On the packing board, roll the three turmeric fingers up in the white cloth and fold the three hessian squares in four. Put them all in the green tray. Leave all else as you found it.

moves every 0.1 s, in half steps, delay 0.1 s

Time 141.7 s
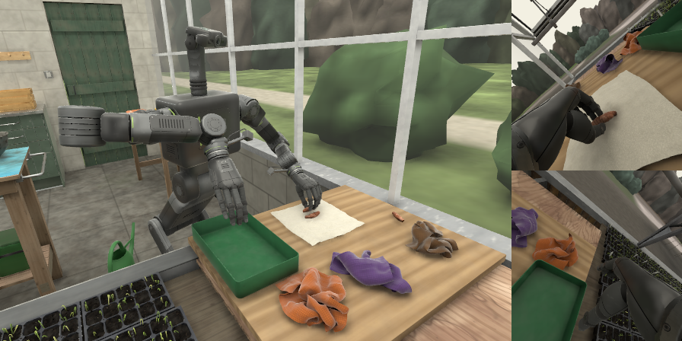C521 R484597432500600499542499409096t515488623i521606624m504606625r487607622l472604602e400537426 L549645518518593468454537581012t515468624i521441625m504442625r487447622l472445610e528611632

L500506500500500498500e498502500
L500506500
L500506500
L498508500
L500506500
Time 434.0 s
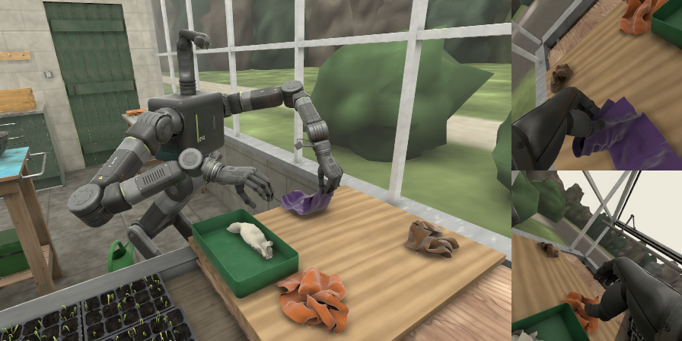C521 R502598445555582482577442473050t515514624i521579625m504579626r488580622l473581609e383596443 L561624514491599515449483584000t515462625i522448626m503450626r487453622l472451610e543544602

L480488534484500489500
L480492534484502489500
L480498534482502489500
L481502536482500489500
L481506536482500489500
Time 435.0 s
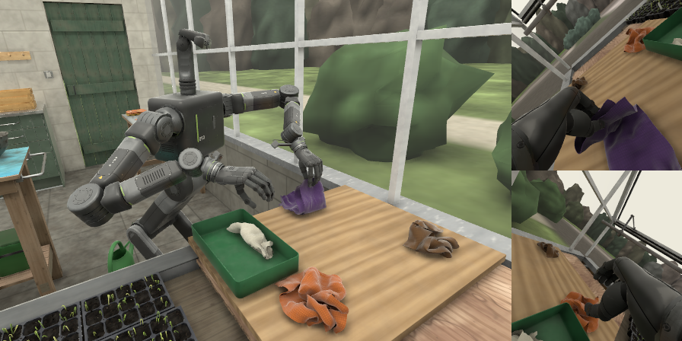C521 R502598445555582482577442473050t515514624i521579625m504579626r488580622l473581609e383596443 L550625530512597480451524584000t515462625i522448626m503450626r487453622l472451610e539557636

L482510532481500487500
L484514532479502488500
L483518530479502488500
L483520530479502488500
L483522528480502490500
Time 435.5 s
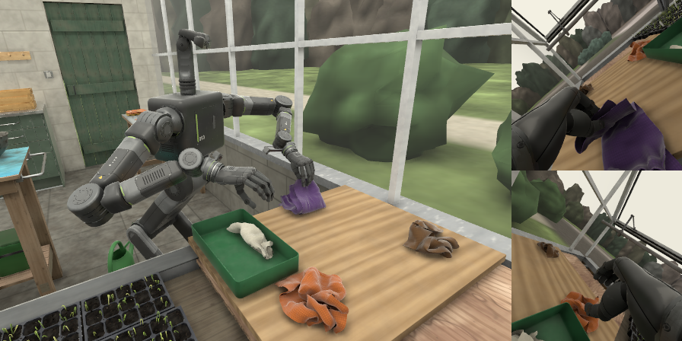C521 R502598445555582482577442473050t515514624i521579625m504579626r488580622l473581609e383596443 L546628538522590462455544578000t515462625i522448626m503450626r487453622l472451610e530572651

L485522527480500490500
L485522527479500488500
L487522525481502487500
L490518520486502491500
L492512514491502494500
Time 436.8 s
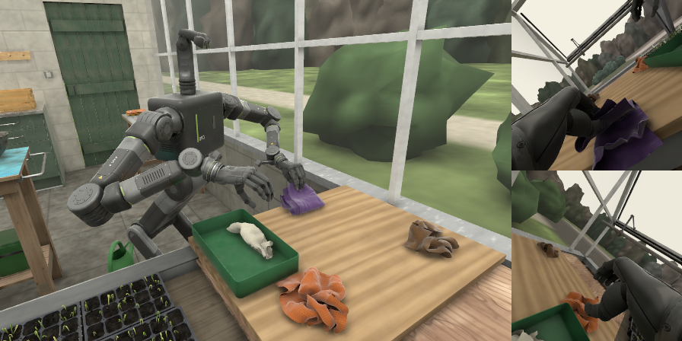C521 R502598445555582482577442473050t515514624i521579625m504579626r488580622l473581609e383596443 L541635546532577444463564567000t515462625i522448626m503450626r487453622l472451610e519584661

hold
hold
hold
L499502504496500499500
L497508507491498496500
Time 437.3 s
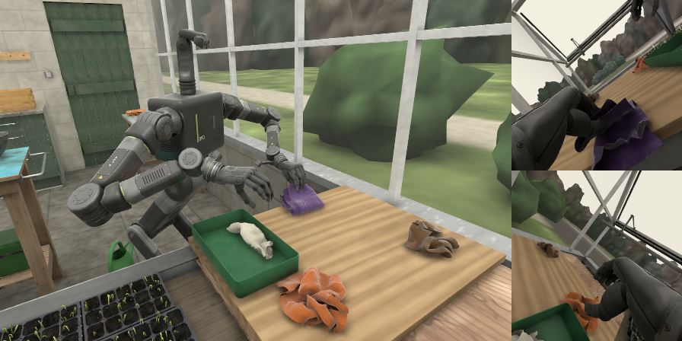C521 R502598445555582482577442473050t515514624i521579625m504579626r488580622l473581609e383596443 L541636546532576443463565567000t515462625i522448626m503450626r487453622l472451610e518585662

L494514511487498494500e489514504
L491516514484500493500
L489520516484500491500
L489520516484500491500
L491518514484500491500
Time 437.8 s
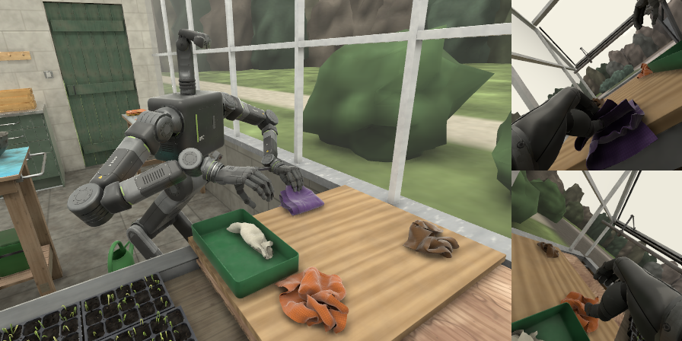C521 R502598445555582482577442473050t515514624i521579625m504579626r488580622l473581609e383596443 L538640549537565434468576556000t515462625i522448626m503450626r487453622l472451610e515589663

L491518514484500491500
L492514512486500492500
L495508507491500496500
hold
hold
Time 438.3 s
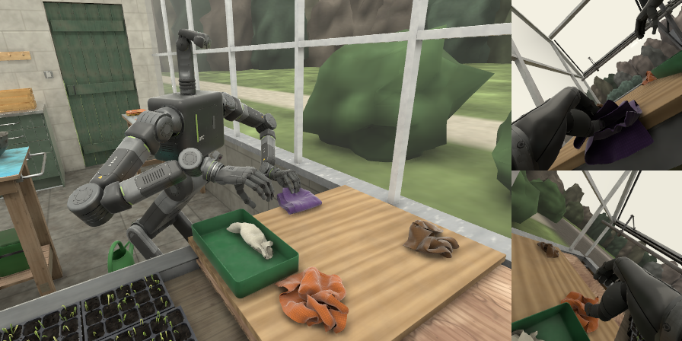C521 R502598445555582482577442473050t515514624i521579625m504579626r488580622l473581609e383596443 L537643551541556428472583548000t515462625i522448626m503450626r487453622l472451610e513593662

hold
hold
L500500500
hold
hold
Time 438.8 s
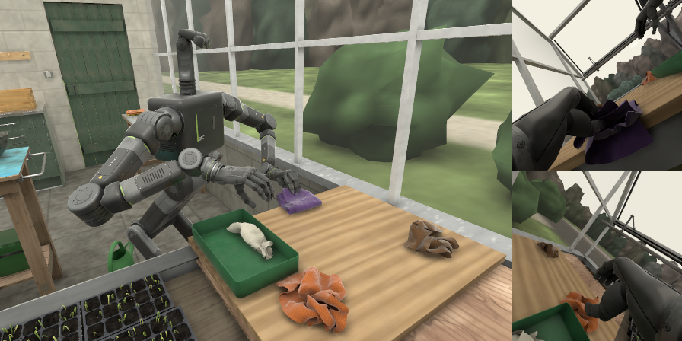C521 R502598445555582482577442473050t515514624i521579625m504579626r488580622l473581609e383596443 L536643551541556428472583548000t515462625i522448626m503450626r487453622l472451610e513593662

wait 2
L504500497
L505502493498500498500
L508504490495500497500
L508506486495500497500
L509506486495500497500
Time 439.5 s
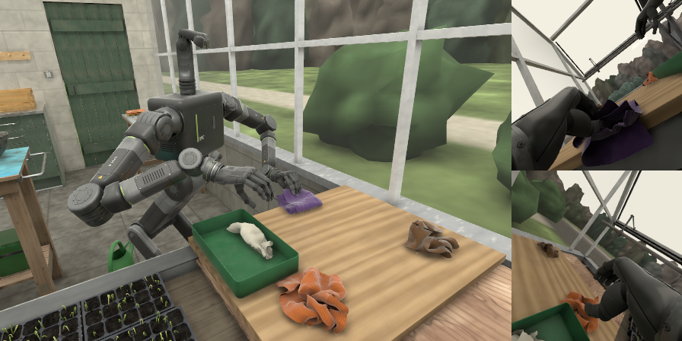C521 R502598445555582482577442473050t515514624i521579625m504579626r488580622l473581609e383596443 L538644549542553426474585546000t515462625i522448626m503450626r487453622l472451610e514595660

L509506486495500497500
L508504490496500499500
L505502493498500498500
hold
hold
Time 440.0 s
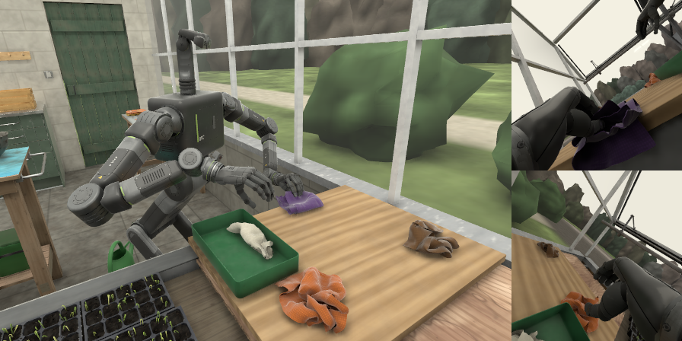C521 R502598445555582482577442473050t515514624i521579625m504579626r488580622l473581609e383596443 L539645547543550425476587544000t515462625i522448626m503450626r487453622l472451610e514598657

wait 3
L502502500502500502500
L502504498507500505500
L503502495512502508500
L505504495514502509500
L505506495516500509500
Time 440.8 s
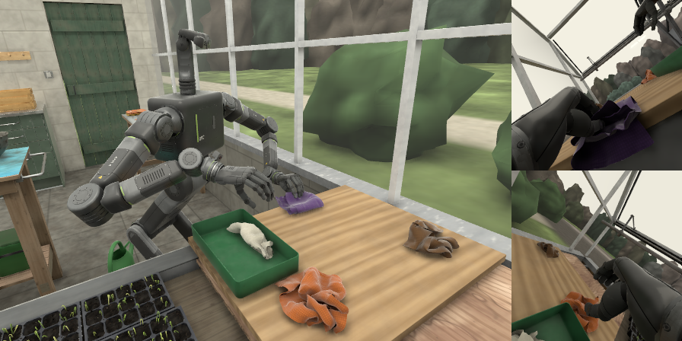C521 R502598445555582482577442473050t515514624i521579625m504579626r488580622l473581609e383596443 L540646546539558429472582551000t515462625i522448626m503450626r487453622l472451610e515596658

L503506495516500509500
L504504497514500508500
L502502498507500505500
hold
hold
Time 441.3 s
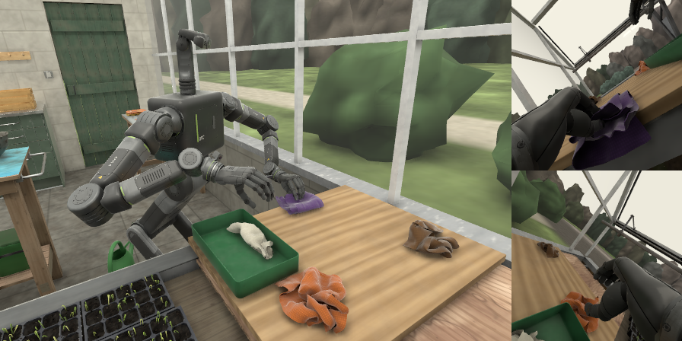C521 R502598445555582482577442473050t515514624i521579625m504579626r488580622l473581609e383596443 L540648545536566434467575558000t515462625i522448626m503450626r487453622l472451610e515594658

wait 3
L502502500502500500500
hold
L502502500500500500500
L500502500
hold
L500502500
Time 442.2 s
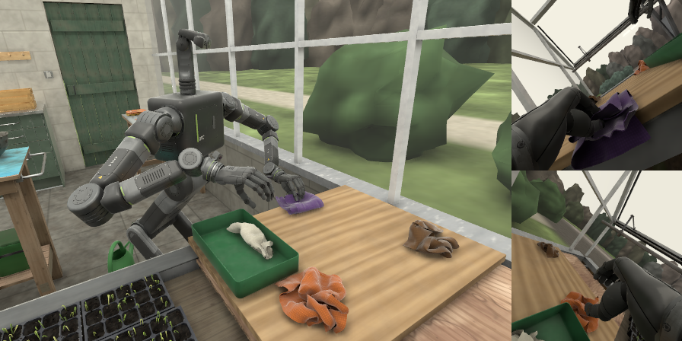C521 R502598445555582482577442473050t515514624i521579625m504579626r488580622l473581609e383596443 L540648545536567435467575558000t515462625i522448626m503450626r487453622l472451610e515595658

L502502500
L503502495
L506502491
L508502488
L508502488
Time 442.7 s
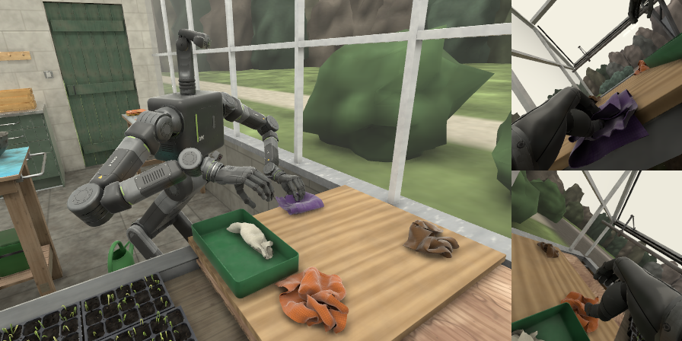C521 R502597445555582482577442473050t515514624i521579625m504579626r488580622l473581609e383596443 L541648544536567435467575558000t515461625i522448626m503450626r487453622l472451610e516595657

L508502488
L508500488
L508500488
L510500488
L508502490
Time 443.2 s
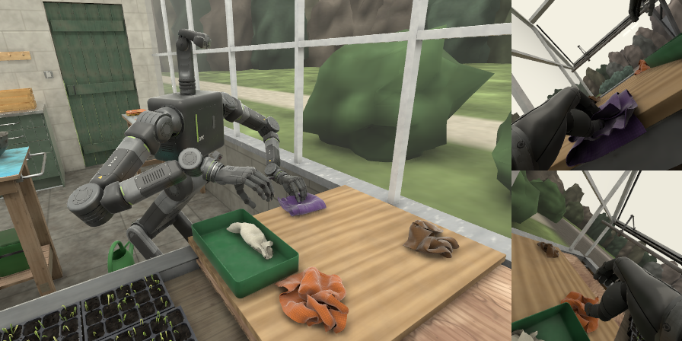C521 R502598445555582482577442473050t515514624i521579625m504579626r488580622l473581609e383596443 L542648541536567435467574558000t515461625i522448626m503450626r487453622l472451610e517597655

L506502491
hold
hold
L502500500
hold
L500498500
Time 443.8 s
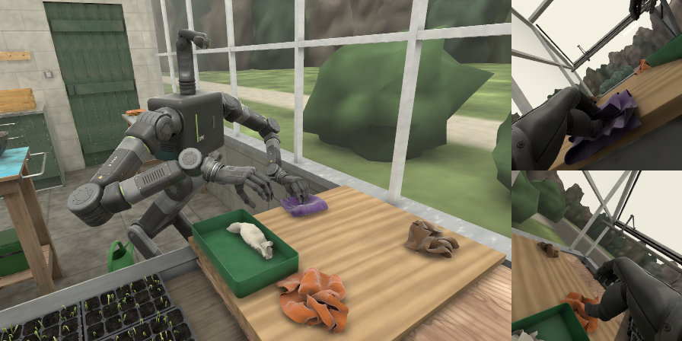C521 R502598445555582482577442473050t515514624i521579625m504579626r488580622l473581609e383596443 L544648540536567435467574558000t515461625i522448626m503450626r487453622l472451610e517597654

L500496502
L500490502
L498484502498500498500
L497480505
L497478507498500498500
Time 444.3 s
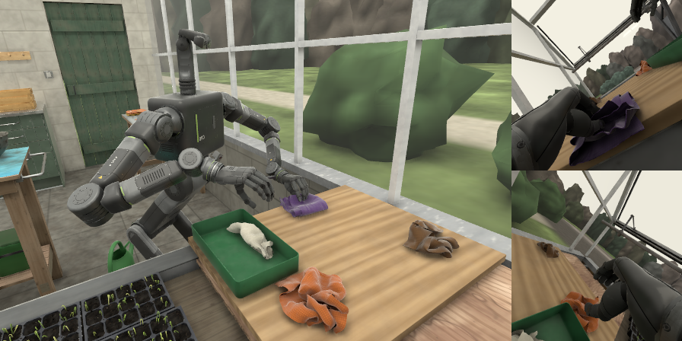C521 R502598445555582482577442473050t515514624i521579625m504579626r488580622l473581609e383596443 L543646541537566434468575558000t515461625i522448626m503450626r487453622l472451610e517596655

L498478509498500498500
L496482511496500499500
L492486512496500499500
L491492516493500495500
L491496518491500494500
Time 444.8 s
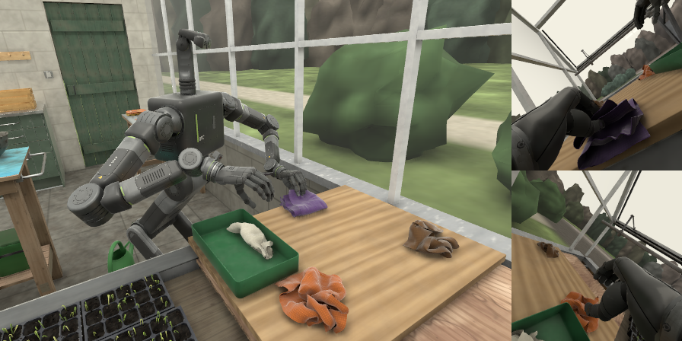C521 R502598445555582482577442473050t515514624i521579625m504579626r488580622l473581609e383596443 L541641544538562432470578554000t515461625i522448626m503450626r487453622l472451610e515594659

L489502518491500496500
L489502518491500496500
L488504521491500496500
L489504518493500495500
L492502514493500497500
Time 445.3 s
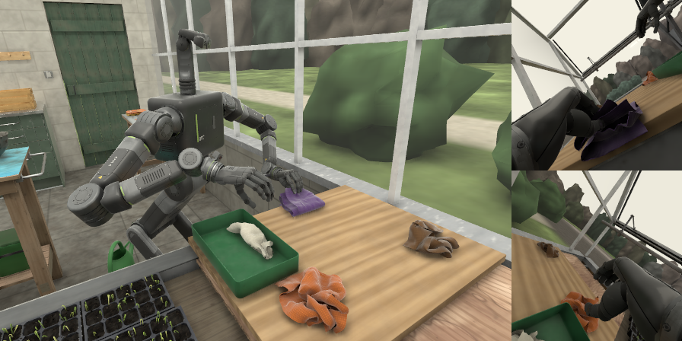C521 R502598445555582482577442473050t515514624i521579625m504579626r488580622l473581609e383596443 L538642549541555427473584548000t515461625i522448626m503450626r487453622l472451610e513594661

L495500507496500499500
L498500502
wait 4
L502498500
L502496498t501490496i498504498m501500498r500495500l500496500
L502494498t500502499i499494500m501491500r500490500l499489500
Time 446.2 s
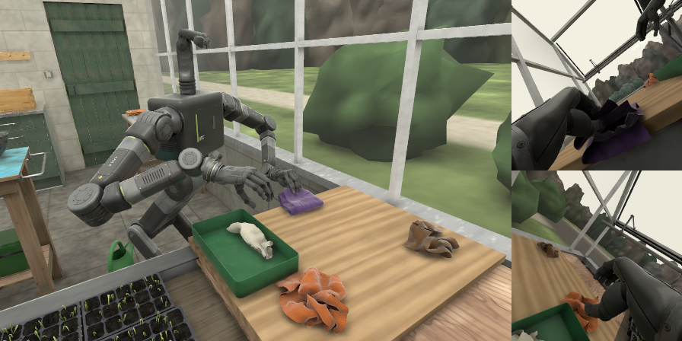C521 R502598445555582482577442473050t515514624i521579625m504579626r488580622l473581609e383596443 L538642549541553426474585546000t515461625i522448626m503450626r487453622l472451610e513594661

L502494498t500510499i499488500m501491498r499480502l499482501
L502496498t500512499i500485500m501488499r500486500l500487500
L502496498t500509500i500491499m500491500
L502494498t500503500i500498499l501497499
Li500501500
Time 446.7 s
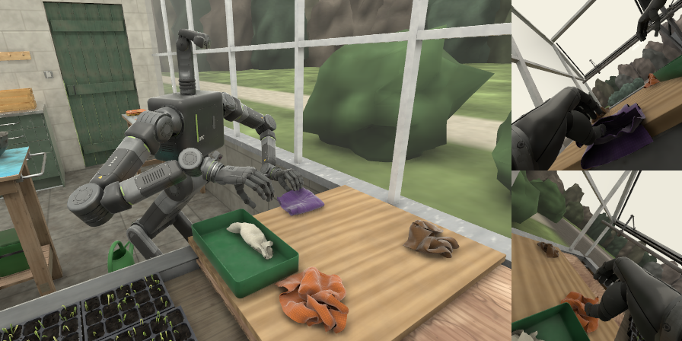C521 R502598445555582482577442473050t515514624i521579625m504579626r488580622l473581609e383596443 L538640549541553426474585546022t515472624i521434625m504435625r487435622l472434610e513594661

L502498500
hold
hold
L499498504t500504500i500496500m500496500r500496500l500496500
L496498509
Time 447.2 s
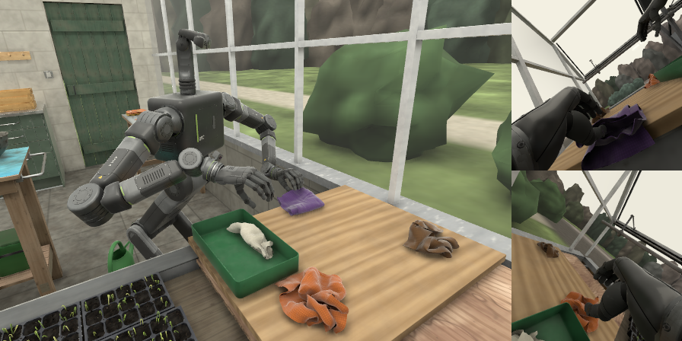C521 R502598445555582482577442473050t515514624i521579625m504579626r488580622l473581609e383596443 L538640549541553426474585546024t515473624i521434625m504433625r487434622l472431609e513594662

L491498516498498498500
L488498521
L486496523
L488496523498500500500
L488498523498500498500
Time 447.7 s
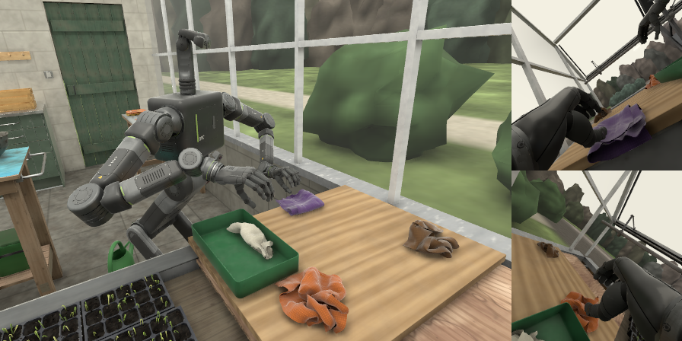C521 R502598445555582482577442473050t515514624i521579625m504579626r488580622l473581609e383596443 L534639554542552426474586545030t515476624i521431625m504430625r487431622l472428609e511591665

L488500523498498498500t500503500i500497500m500498500r500497500l500497500
L488504521t500508500i500492500m500492500r500491500l500492500
L489510518t500513500i500487500m500487500r500486500l501488500
L492518514t500516500i500484500m500484500r500484500l501487500
L496522509t500515500i500486500m500486500r500486500l501489499
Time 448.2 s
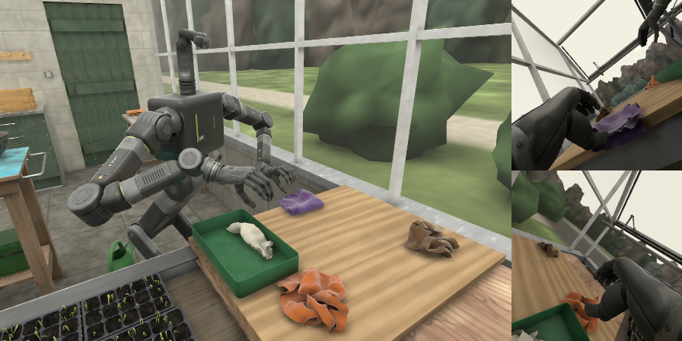C521 R502597445555582482577442473050t515514624i521579625m504579626r488580622l473581609e383596443 L531641560544550425475586544056t515488624i521417626m504417625r487416622l473415609e509591667

L499524504498500500500i500491500m500491500
L500524500l500495499
L503524493500500500500
L508522490
L510520488
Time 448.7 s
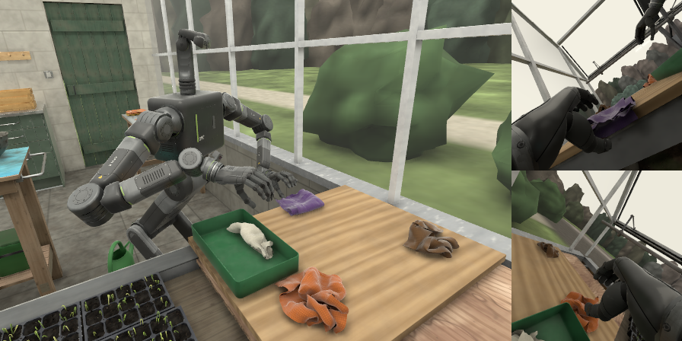C521 R502597445555582482577442473050t515514624i521579625m504579626r488580622l473581609e383596443 L531648559543550425475587543075t515498624i521408626m504408625r487408622l473408608e509595664

L510520488
L506516491
L505510493
hold
hold
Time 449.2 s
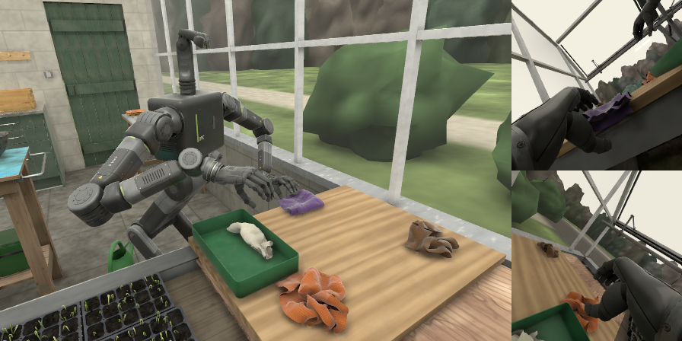C521 R502598445555582482577442473050t515514624i521579625m504579626r488580622l473581609e383596443 L533652557544550425475587543075t515498624i521408626m504408625r487408622l473408608e509598662

hold
L503498495
L506498489
L511498482e512504488
L514498479
L514496479
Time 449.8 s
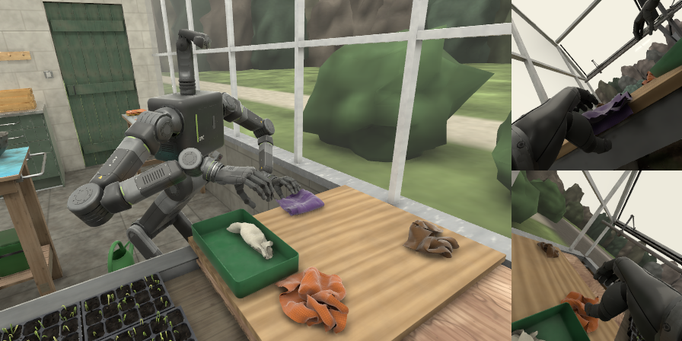C521 R502598445555582482577442473050t515514624i521579625m504579626r488580622l473581609e383596443 L535651553544550425475587543075t515498624i521408626m504408625r487408622l473408608e511599659

L514496477
L514496477
L514496477
L512494479504500501500
L511490484509500504500
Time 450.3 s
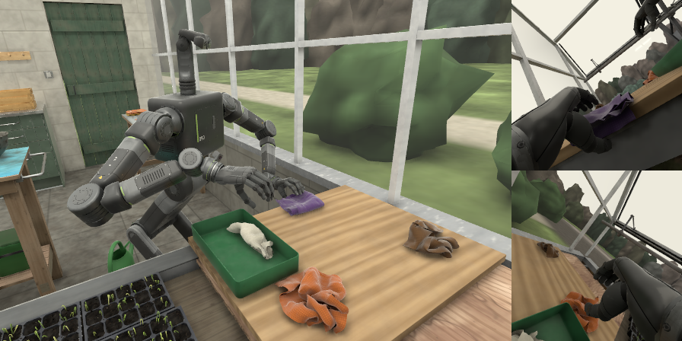C521 R502598445555582482577442473050t515514624i521579625m504579626r488580622l473581609e383596443 L538650547543551426474586544075t515498624i521408626m504408625r487408622l473408608e513601656

L508488490514500508500
L507486493518500511500
L506484491518500511500
L505484493518500511500
L505486493518500511500
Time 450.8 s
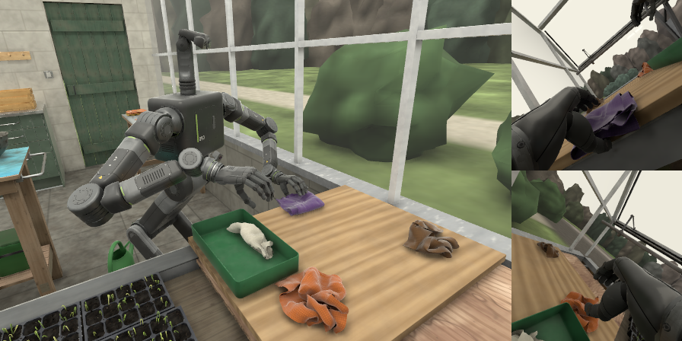C521 R502598445555582482577442473050t515514624i521579625m504579626r488580622l473581609e383596443 L540647545538566435467575557075t515498624i521408626m504408625r487408622l473408608e514596658

L505486493516500509500
L503488493514500508500
L503492495509500504500
L502496498
hold
